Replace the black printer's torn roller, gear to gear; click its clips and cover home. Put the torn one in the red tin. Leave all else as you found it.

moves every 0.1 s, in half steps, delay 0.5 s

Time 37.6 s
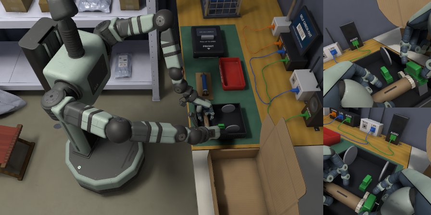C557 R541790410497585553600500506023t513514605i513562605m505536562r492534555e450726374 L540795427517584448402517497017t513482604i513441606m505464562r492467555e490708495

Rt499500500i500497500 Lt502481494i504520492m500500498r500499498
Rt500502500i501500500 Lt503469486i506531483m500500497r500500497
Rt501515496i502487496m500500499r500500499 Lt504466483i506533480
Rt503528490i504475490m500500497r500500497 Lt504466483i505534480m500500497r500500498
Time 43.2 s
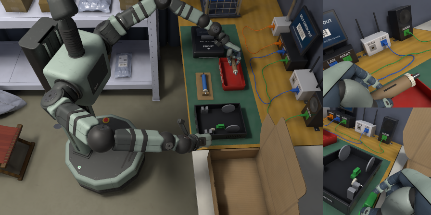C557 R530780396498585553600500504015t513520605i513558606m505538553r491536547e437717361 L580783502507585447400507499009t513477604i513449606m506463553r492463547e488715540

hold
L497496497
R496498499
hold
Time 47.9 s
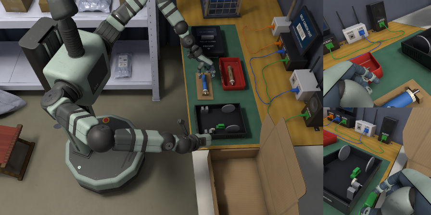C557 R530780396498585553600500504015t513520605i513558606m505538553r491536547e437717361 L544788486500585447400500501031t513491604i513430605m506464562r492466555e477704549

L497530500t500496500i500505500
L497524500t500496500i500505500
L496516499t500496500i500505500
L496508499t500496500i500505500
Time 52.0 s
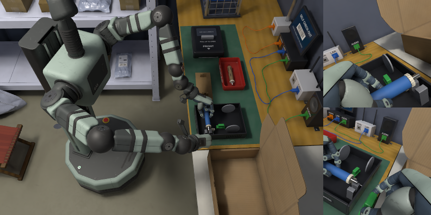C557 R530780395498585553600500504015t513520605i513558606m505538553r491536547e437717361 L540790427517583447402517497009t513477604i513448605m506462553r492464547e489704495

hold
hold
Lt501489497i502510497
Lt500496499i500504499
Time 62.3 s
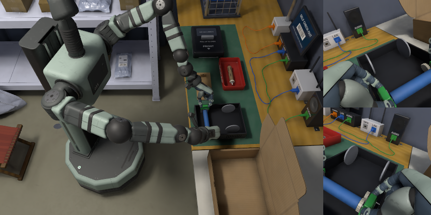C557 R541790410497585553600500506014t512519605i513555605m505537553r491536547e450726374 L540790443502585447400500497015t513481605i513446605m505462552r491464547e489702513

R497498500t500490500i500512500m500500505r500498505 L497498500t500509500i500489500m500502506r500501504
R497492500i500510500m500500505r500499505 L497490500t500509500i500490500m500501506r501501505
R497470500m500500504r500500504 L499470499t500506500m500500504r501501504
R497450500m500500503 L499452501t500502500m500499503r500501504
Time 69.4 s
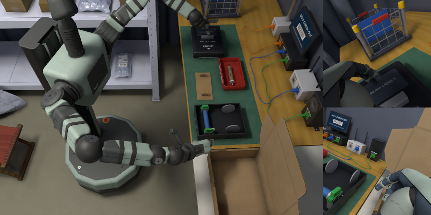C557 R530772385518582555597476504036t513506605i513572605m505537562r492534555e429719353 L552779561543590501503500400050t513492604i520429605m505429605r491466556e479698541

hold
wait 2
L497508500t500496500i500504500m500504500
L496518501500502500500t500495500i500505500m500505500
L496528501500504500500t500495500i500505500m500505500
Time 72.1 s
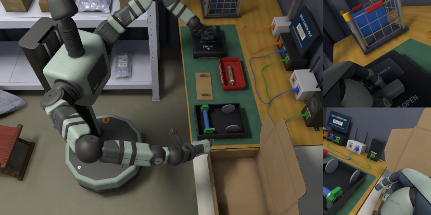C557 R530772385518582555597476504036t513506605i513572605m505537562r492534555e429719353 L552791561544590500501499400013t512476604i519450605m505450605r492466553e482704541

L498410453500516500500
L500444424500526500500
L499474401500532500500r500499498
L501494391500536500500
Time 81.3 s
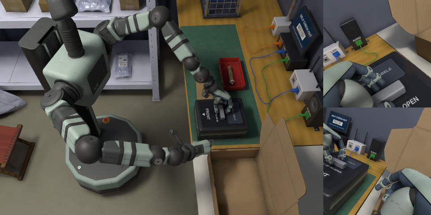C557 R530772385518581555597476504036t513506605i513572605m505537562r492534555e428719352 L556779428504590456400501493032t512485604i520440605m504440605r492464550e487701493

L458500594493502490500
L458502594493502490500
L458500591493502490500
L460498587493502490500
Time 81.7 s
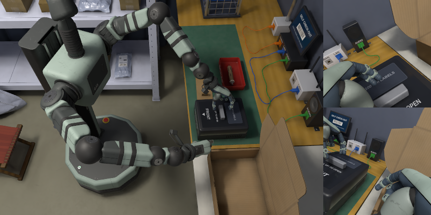C557 R530772384518581555597476504036t513506605i513572605m505537562r492534555e428719352 L554774431504589455400502494058t512497604i520426606m505426605r492466554e485697497

L462498581494502492500
L468500564496502493500
L476500544497502494500
L489500523
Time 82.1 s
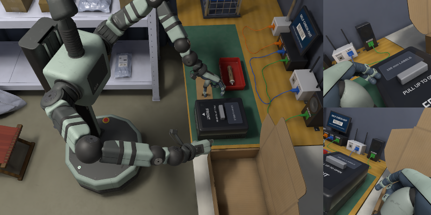C557 R530772385518581555597476504036t513506605i513572605m505537562r492534555e428719352 L546774450510586450401509495061t513498604i520424606m505424605r492466556e482692517

hold
hold
hold
L497498500
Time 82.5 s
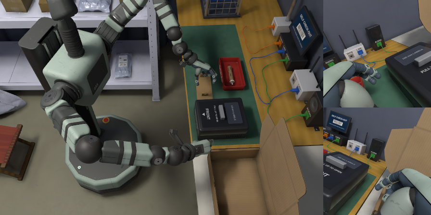C557 R530772385518582555597476504036t513506605i513572605m505537562r492534555e429719352 L539774466515583447401515495061t513498604i520424606m505424605r492466556e477693536

hold
hold
L497498500
hold
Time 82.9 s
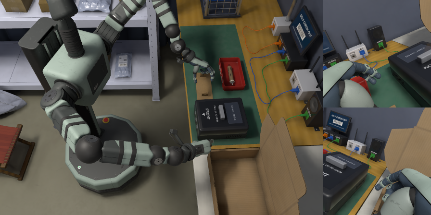C557 R530772385518582555597476504036t513506605i513572605m505537562r492534555e429719353 L538774468516583446401516496061t513498604i520424606m505424605r492466556e476694539

hold
hold
hold
hold
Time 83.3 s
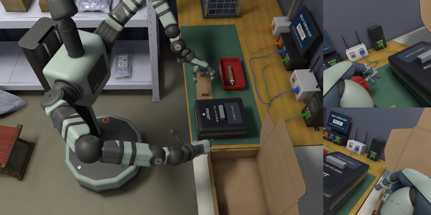C557 R530772385518582555597476504036t513506605i513572605m505537562r492534555e429719352 L538774468516583446401516496061t513498604i520424606m505424605r492466556e476694539

hold
hold
hold
hold
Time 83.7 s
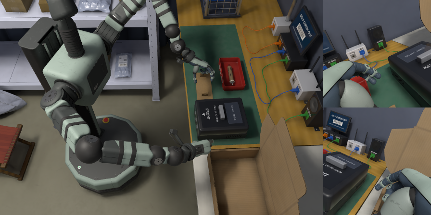C557 R530772385518582555597476504036t513506605i513572605m505537562r492534555e429719352 L537774468516583446401516496061t513498604i520424606m505424605r492466556e476693539

done
